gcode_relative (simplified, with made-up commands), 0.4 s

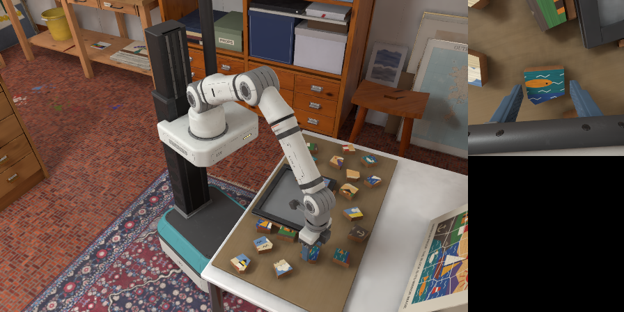R 688 -105 48, 0 0 -100, -8 100 0, 65. Base. Camera 1089 -761 1078, -58 50 -65, 68 73 -4

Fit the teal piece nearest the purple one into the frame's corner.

G91 G1 X-0.1 Y0.1 Z-7.0
